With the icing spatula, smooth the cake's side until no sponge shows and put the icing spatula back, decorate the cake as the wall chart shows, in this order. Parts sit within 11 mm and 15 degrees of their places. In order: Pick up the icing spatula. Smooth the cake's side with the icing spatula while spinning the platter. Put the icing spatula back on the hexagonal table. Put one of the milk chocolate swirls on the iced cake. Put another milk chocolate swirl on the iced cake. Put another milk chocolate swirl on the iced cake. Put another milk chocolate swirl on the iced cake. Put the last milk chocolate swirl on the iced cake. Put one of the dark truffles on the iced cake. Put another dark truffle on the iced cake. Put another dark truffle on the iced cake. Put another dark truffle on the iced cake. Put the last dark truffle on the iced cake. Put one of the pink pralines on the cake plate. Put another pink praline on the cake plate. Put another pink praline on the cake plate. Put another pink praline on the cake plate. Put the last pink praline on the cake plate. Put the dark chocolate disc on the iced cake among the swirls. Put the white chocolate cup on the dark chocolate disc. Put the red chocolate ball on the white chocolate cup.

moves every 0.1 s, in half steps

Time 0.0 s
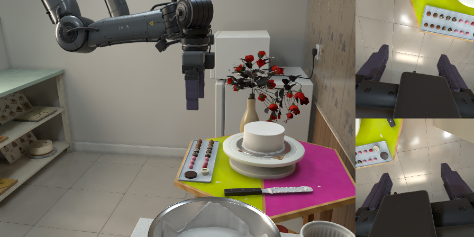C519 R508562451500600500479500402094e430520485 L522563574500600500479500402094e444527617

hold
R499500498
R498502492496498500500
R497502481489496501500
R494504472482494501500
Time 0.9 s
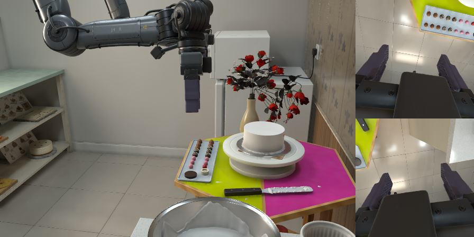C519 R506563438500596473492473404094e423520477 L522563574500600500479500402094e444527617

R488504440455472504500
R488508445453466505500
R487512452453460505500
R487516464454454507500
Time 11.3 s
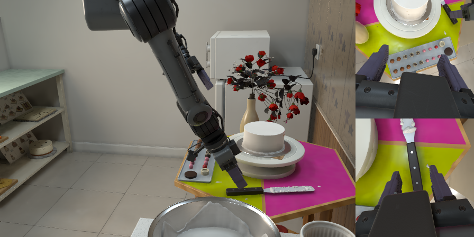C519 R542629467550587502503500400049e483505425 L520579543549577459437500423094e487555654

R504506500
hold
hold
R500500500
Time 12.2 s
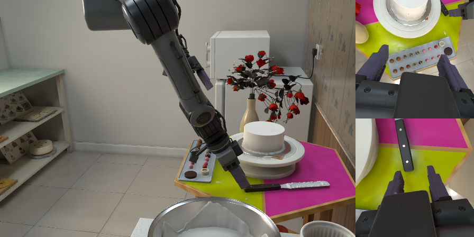C519 R545629468550586502504500400046e485507426 L519579543549577459437500423094e487555654

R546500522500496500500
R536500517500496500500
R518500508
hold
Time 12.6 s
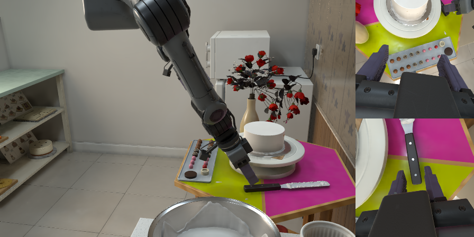C519 R551629471550586503506500400036e490508428 L520579543549577459437500423094e487555654

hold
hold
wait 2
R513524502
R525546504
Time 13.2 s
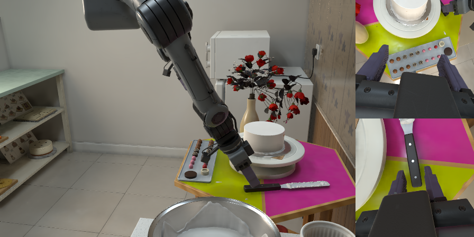C519 R553632471550586503506500400036e491509429 L520579543549577459437500423094e487555654

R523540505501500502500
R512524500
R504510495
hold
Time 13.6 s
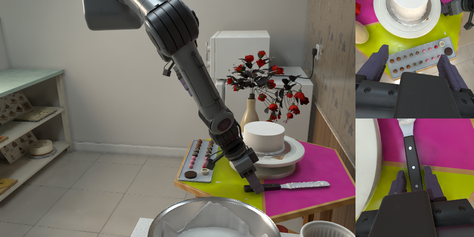C519 R556637472550587503506500400036e495514433 L520579543549577459437500423094e487555654

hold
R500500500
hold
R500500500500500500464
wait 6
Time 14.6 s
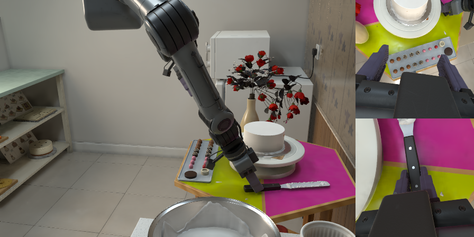C519 R556637472550587503506500400023e495514433 L520579543549577459437500423094e487555654

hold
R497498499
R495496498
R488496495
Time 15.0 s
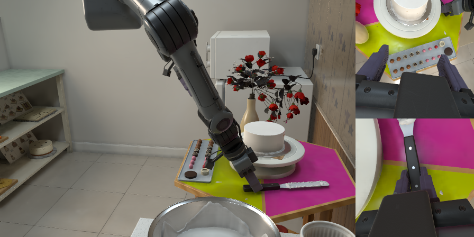C519 R555636471550587503506500400022e494513433 L520579543549577459437500423094e487555654

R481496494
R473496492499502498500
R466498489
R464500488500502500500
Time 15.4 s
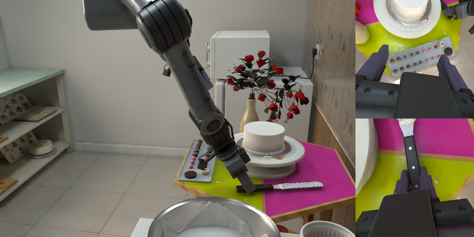C519 R549636469550587502505500400022e491512430 L520579543549577459437500423094e487555654

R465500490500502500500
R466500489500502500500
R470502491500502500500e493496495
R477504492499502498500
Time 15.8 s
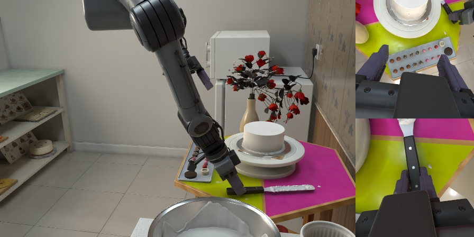C519 R542636467550587501504500400022e488511428 L520579543549577459437500423094e487555654

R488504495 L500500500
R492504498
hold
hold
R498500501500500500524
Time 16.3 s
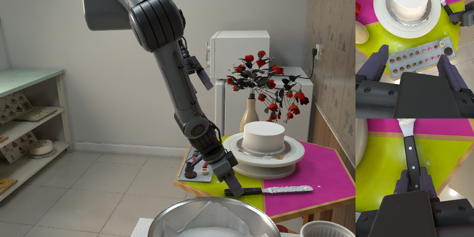C519 R540637466550586501503499400022e487511428 L520579543549577459437500423094e487555654

hold
R500500500
hold
hold
